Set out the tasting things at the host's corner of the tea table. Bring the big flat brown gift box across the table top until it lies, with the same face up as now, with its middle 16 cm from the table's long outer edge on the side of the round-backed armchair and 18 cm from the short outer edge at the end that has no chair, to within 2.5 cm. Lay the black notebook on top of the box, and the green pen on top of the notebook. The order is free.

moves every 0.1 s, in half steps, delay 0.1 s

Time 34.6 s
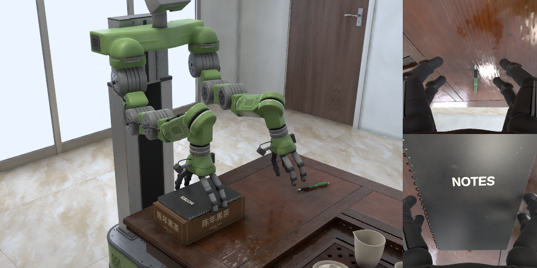C522 R499672551500600500436500577126t518406632i518596633m482595633r482406634e463635615 L579675595534594496471514595086t518554647i518452647m482452647r482548647e530628669

R478456500493500497500 L580512536520512473500t500491500i500512488m500512487r500488487
R451448494483500496500t500499499r500500499 L577510534520512475500t500491497i500512486m500512487r500488487
R421450489472500494500 L570510531516512478500t500491493i500511490m500511491r500489491
R407452484469500492500 L556508528513510482500t500492490i500510495m500510496r500490496
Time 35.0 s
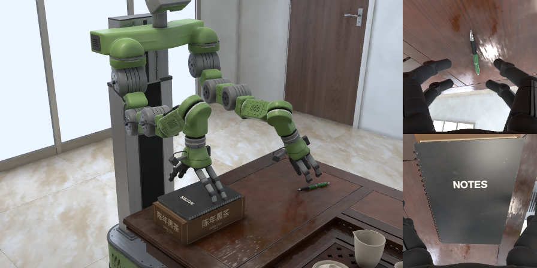C522 R492664550502600491436508576126t518399627i518602629m482601629r482398629e457635619 L595677602549587506481504598059t518543645i518468634m482468633r482532633e534629670

R405454485469500492500 L538506523510506486500t500489487i500502499m500502499r500498499
R409458485470500493500 L519502511t500490490i500504499m500504499r500496499
R415462486470500493500 Lt500491494m500502500r500498500
R433468488475500495500 L500498504499500498500t500494498i500503500
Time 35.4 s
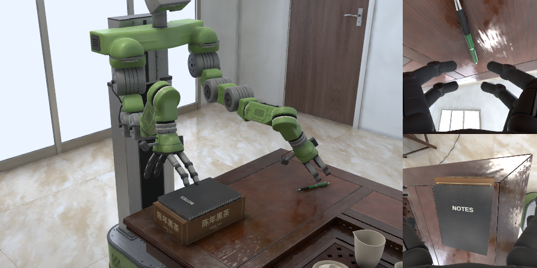C522 R473655546509595469437529572126t518399627i518602629m482601629r482400630e446643624 L603679605556582509485499599040t518530631i518474631m482474631r482526631e535630670

R451476494483500496500 Lt500501503i500503499m500503499r500497499
R476486499 Lt500497500i500513495m500513494r500487494
Re493474523 L499498503i500500501m500501500r500499500
R501498502498500501500 Li500498501m500497501r500503501
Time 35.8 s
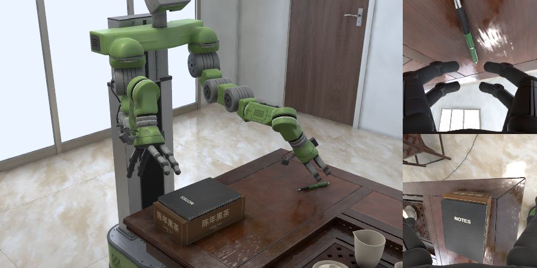C522 R464651544511591460438538568126t518399627i518602629m482601629r482400630e443645624 L603678605557582509485500599029t518526632i518481628m482482628r482518628e535630670

hold
hold
hold
Li500499500
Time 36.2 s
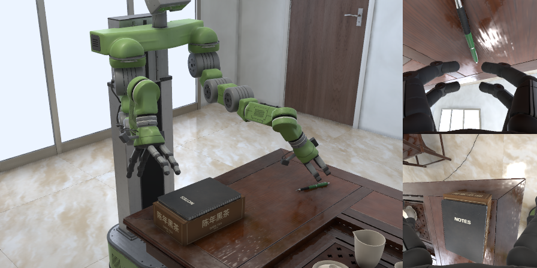C522 R465651543511591459438538568126t518399627i518602629m482601629r482400630e443646625 L603678605557582509485500599031t518524631i518477630m482476630r482524630e535630670

hold
L499498506
hold
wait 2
L498514504
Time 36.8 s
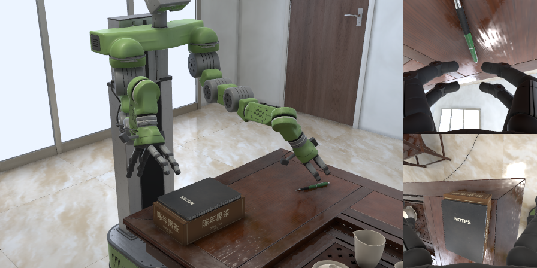C522 R465651543511591459438538568126t518399627i518602629m482601629r482400630e443646625 L603678605557582509485500599032t518524631i518476630m482476630r482524630e535630670

L498530504
L499538506
L500534504
L500534504
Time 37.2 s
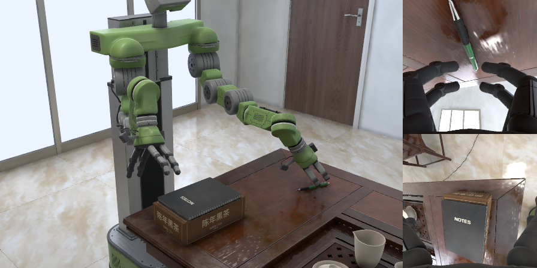C522 R465651543511591459438538568126t518399627i518602629m482601629r482400630e443646625 L603685605557582509485500599032t518524631i518476630m482476630r482524630e535634671

L499532503
L498520504
hold
hold
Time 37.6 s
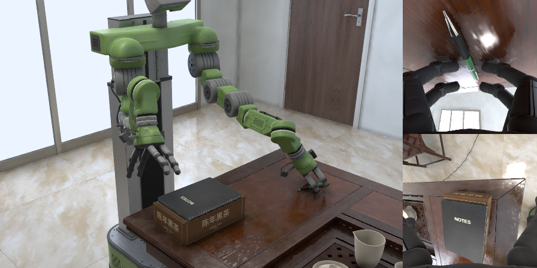C522 R465651543511591459438538568126t518399627i518602629m482601629r482400630e443646625 L603689605557582508485500599031t518524630i518476630m482476630r482524630e535636671

hold
Lt500497500i500502501m500502500r500498500
Lt500495500i500504500m500505500r500495500
hold
Lt500497500i500504500m500505500r500495500
Li500504501m500505501r500495501
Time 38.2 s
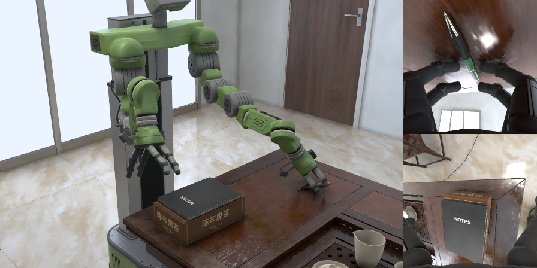C522 R465651543511591459438538568126t518399627i518602629m482601629r482400630e443646625 L602689605557582508485500599024t518519630i518479630m482480630r482520630e535636671

Lt500498500i500504501
Li500504501m500505500r500495500
Lt500497501i500504501m500505500r500495500
Lt500497501i500504501m500506500r500494500
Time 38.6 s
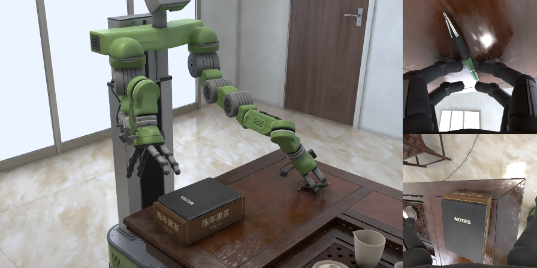C522 R465651543511591459438538568126t518399627i518602629m482601629r482400630e443646625 L602689605557582508485500599019t518517630i518483630m482484631r482516631e535636671

Lt500496501i500504501m500505500r500495500
Lt500496500i500505500m500505500r500495500
Lt500496500i500505500m500506500r500494500
Lt500496500i500505500m500505500r500495500
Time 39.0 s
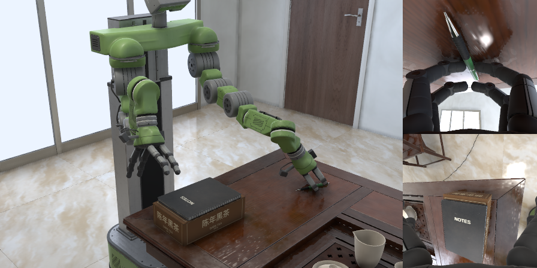C522 R465651543511591459438538568126t518399627i518602629m482601629r482400630e443646625 L602689605557582508485500599009t518513631i518488630m482491631r482509631e535636671

Lt500501500i500501500m500501499r500499499
Lt500499498i500503498m500503497r500497497
Lt500497497i500506496m500506495r500494495
Lt500495497i500507496m500508495r500492495
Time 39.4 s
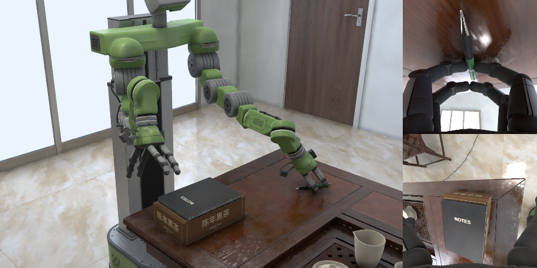C522 R465651543511591459438538568126t518399627i518602629m482601629r482400630e443646625 L602689605557582508485500599006t518512630i518490630m482493631r482507631e535636671

Lm500507496r500493496
Li500507497m500508496r500492496
hold
Lt500495498
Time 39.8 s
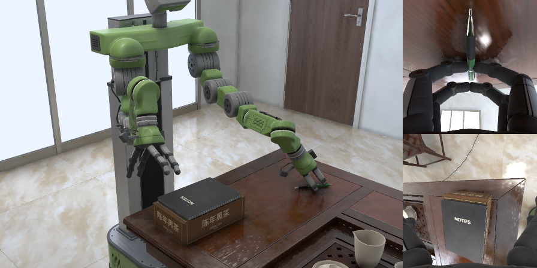C522 R465651543511591459438538568126t518399627i518602629m482601629r482400630e443646625 L602690605557582508485500599005t518511629i518491629m482494630r482506630e535636671

L498496504
L495476503500502500500
L486452497500506500500i500506497m500507496r500493496
L458442482500520500500t501498499i500504499m500504498r500496498
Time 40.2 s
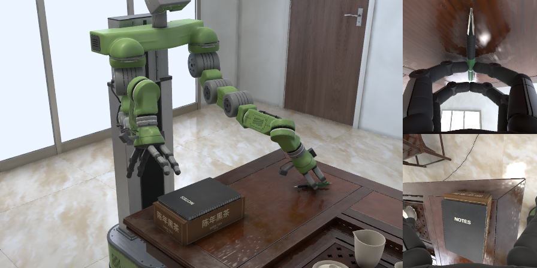C522 R465651543511591459438538568126t518399627i518602629m482601629r482400630e443646625 L601685605557582508487500599005t518511630i518490630m482494630r482506630e534635671

L430448469500534500500i500503499m500503499r500497499
L413460461500542500500
Re501502497 L408464457500544500500i500504498m500505498r500495498e454512510
Re502504496 L408468457500546500500t500496498i500505497m500506497r500494497e458506508
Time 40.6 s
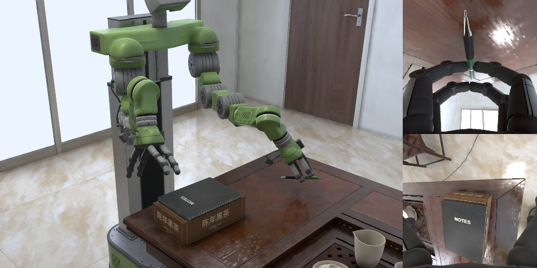C522 R464651543511591459438538568126t518399627i518602629m482601629r482400630e443646624 L585676596557582492514500599005t519511630i518490630m482494630r482506630e525639673

L410466456500546500500t500497498i500504498m500505497r500495497
L410468456500546500500i500505498m500506497r500494497
L410466456500546500500t500496498i500506497m500506496r500494496
L408468457500548500500i500505498m500506497r500495497
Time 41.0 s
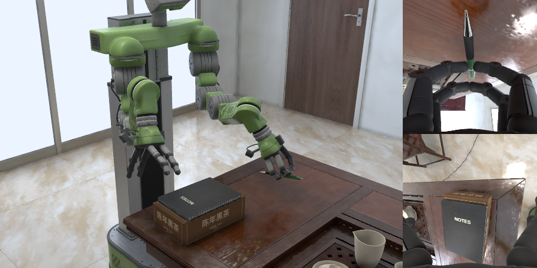C522 R465651543511591459438538568126t518399627i518602629m482601629r482400630e443646624 L569671587552582476542500591005t519511630i518491630m482494630r482506630e519640675

L410468456498546501500t499497498i500504498m500505497
L410472456499546503500i500503498m500504498r500496498
L409472454500548500500t500498498m500503498r500497498
L408476452500548500500t500498499m500504498r500496498
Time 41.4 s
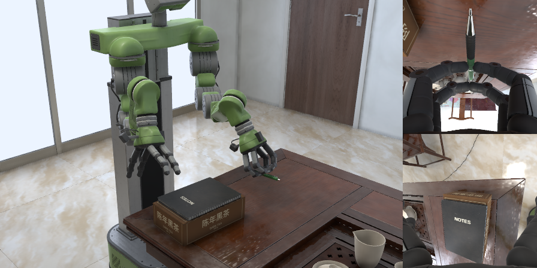C522 R465651543511591459438538568126t518399627i518602629m482601629r482400630e443646624 L550665577541582461569500572005t518511630i518490630m482494630r482506630e513639674

L408480452498548501500
L409484454498548501500
L409486454498548501500t500497498i501505498m500505497r500495497
L408492452501548502500t500496498m500506497r500494497
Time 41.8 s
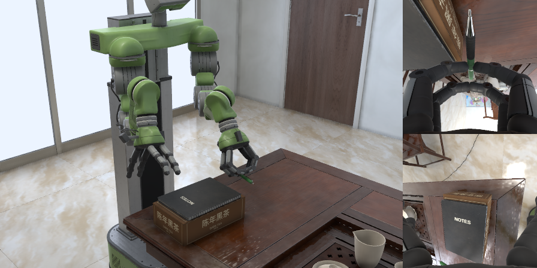C522 R465651543511591459438538568126t518399627i518602629m482601629r482400630e443646624 L528661565524582448591499541005t518511630i518491630m482494630r482506630e507635670

L408494452499548503500i501506497m500507496r500493496
L409498454498548501500t500495497i501507496
L416502459498544501500m500508495r500492495
L433504467498536501500t500494497i501508496m500509495r500491495
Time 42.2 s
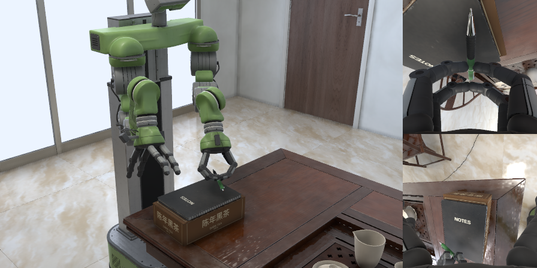C522 R465651543511591459438538568126t518399627i518602629m482601629r482400630e443646624 L508661555505582444600499509005t518511630i518491630m482494630r482506630e503628665

L454504477498524501500
L476502489498514501500
Lt500495497i501507496m500507496r500493496
Lt500497498i501505498m500505498r500495498
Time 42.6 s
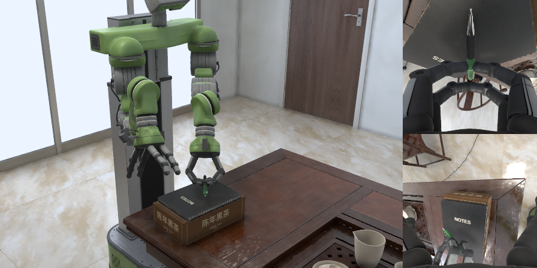C522 R465651543511591459438538568126t518399627i518602629m482601629r482400630e443646624 L502661551498582443600500497004t518511631i518490630m482494630r482506630e502625663

Li501504498m500504498r500496498
L500498504
Lt500498499
L500504504
L499516503
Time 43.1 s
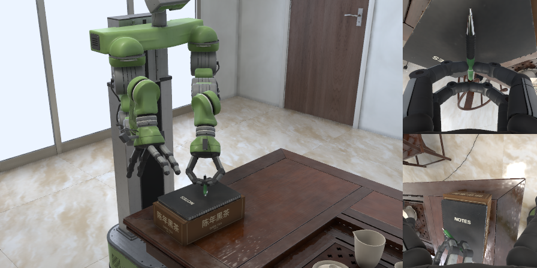C522 R465651543511591459438538568126t518399627i518602629m482601629r482400630e443646624 L502662551498582443600500497005t518511631i518490630m482494631r482506631e502626663

L499526503
L500530504
L500524504
hold
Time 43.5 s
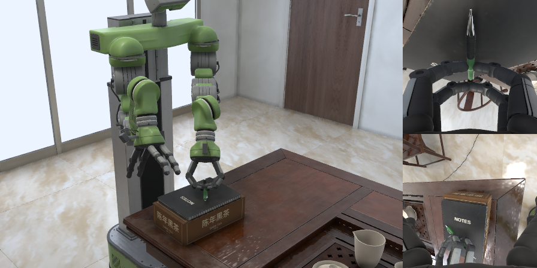C522 R465651543511591459438538568126t518399627i518602629m482601629r482400630e443646624 L502667551498582443600500497005t518511631i518490630m482494631r482506631e502629663

Lt500497498
Li501505498m500506497r500494497
Lt500496498i501506498
Lt500498499i500503499m500503498r500497498
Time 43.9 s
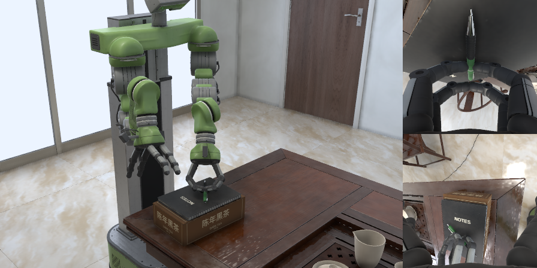C522 R465651543511591459438538568126t518399627i518602629m482601629r482400630e443646624 L502667551498582443600500497005t518511630i518490630m482494631r482506630e502629663

Lt500500501i500501500m500500501r500500501
Lt500501500i500499500m500499500r500501500
Lt500502500i500498500m500498500r500502500
Lt500503500i500497500m500498499r500502499
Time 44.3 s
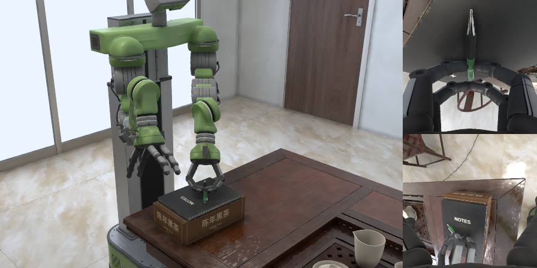C522 R465651543511591459438538568126t518399627i518602629m482601629r482400630e443646624 L502667551498582443600500497006t518512631i518490631m482493631r482507631e502629663

Lt500504500i500496500m500497499r500503499
Lt500510502i500490500m500489500r500511500
Lt500516501i500483500m500484500r500516500
Lt501523499i500476499m500481500r500519500
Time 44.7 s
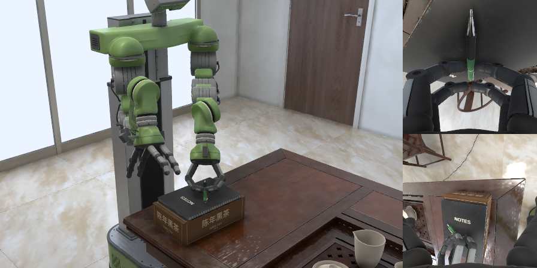C522 R465651543511591459438538568126t518399627i518602629m482601629r482400630e443646624 L502667551498582443600500497017t518517630i518484630m482487630r482513630e502629663

Lt501522499i500486500m500486500r500514500
Lt501517499i500494500
Lt500510501i500499501
Lt500495502i500500501
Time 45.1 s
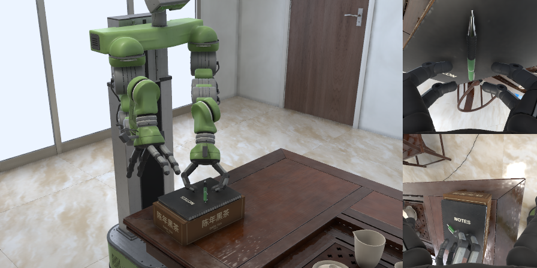C522 R465651543511591459438538568126t518399627i518602629m482601629r482400630e443646624 L502667551498582443600500497057t519541629i518468629m482471631r482529631e502629663

Lt499490504i500504500m500503499r500497499
Lt500487502i500508499m500507498r500493498
Lt500489500i500510497m500509497r500491497
Lt500496499i500499501m500497501r500503501
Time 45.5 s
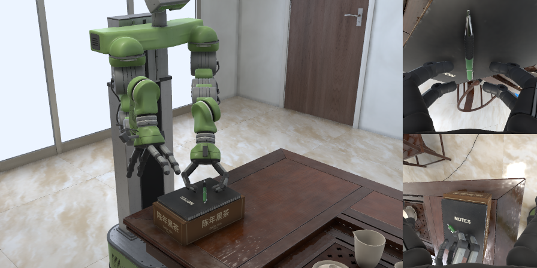C522 R465651543511591459438538568126t518399627i518602629m482601629r482400630e443646624 L502667551499582443600500497044t519532631i518472629m482474629r482526629e502629663

hold
hold
Lt500502500
L500488507500500500500i500497501
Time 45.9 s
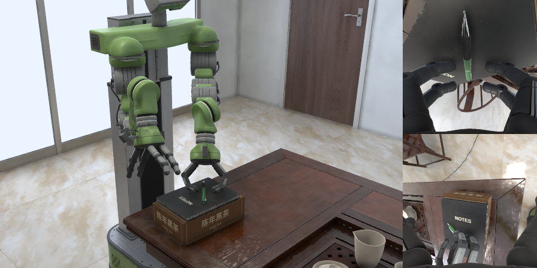C522 R465651543511591459438538568126t518399627i518602629m482601629r482400630e443646624 L502667551498582443600500497041t518529630i518472630m482470631r482530631e502629663

L500468512i500496501
L499452532502500499500i500498501
L496456564507500500500
L495466591512500500500i500501500
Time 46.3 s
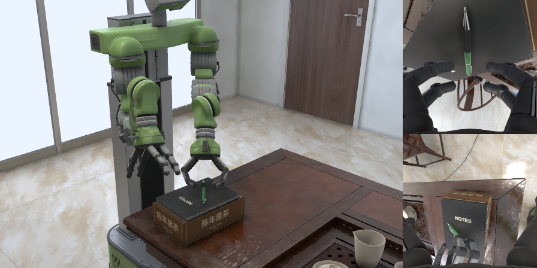C522 R465651543511591459438538568126t518399627i518602629m482601629r482400630e443646624 L502661555499583444600500497046t518531630i518469631m482470631r482530631e502630667

L495472600512500500500
L494474601512498500500
L494476601513498499500
L494476599513500499500
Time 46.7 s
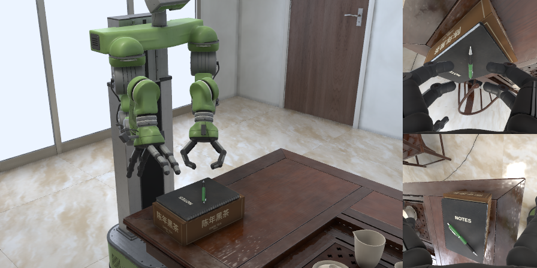C522 R465651543511591459438538568126t518399627i518602629m482601629r482400630e443646624 L501656575499586450600500498045t518531630i518469631m482470631r482530631e501637677

L495476596513500499500
L495480581512500500500
L496484564510500501500
L497490540507500500500
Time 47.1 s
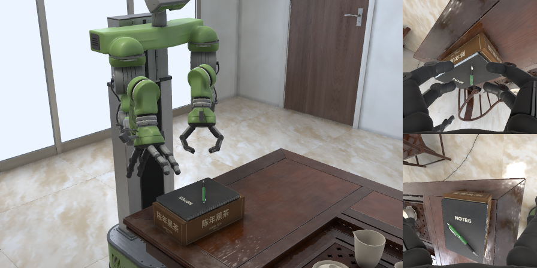C522 R465651543511591459438538568126t518399627i518602629m482601629r482400630e443646624 L499652593499590456600500498045t518531630i518470631m482470631r482530631e501638685

L500496519
hold
hold
L499498503
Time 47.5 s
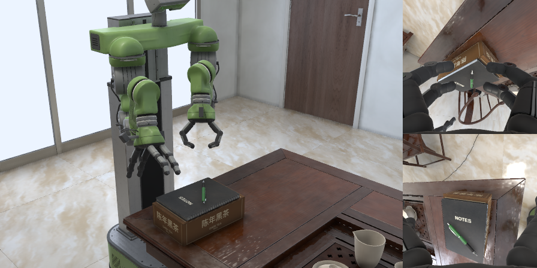C522 R465651543511591459438538568126t518399627i518602629m482601629r482400630e443646624 L499651596500591458600499498045t518531630i518470631m482470631r482530631e501638686

hold
hold
hold
hold
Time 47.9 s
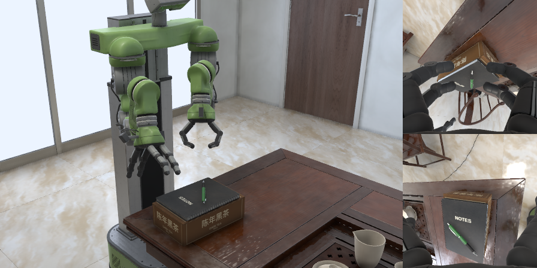C522 R465651543511591459438538568126t518399627i518602629m482601629r482400630e443646624 L499651596500591458600499498045t518531630i518470631m482470631r482530631e501637686

hold
hold
hold
hold
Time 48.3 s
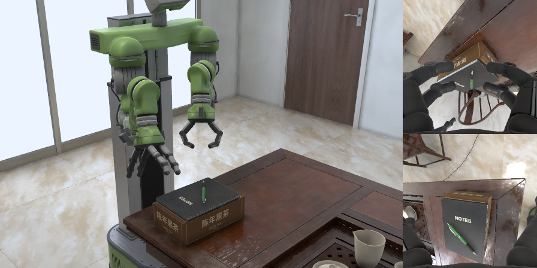C522 R465651543511591459438538568126t518399627i518602629m482601629r482400630e443646624 L499651596500591458600499498045t518531630i518470631m482470631r482530631e501637686

done
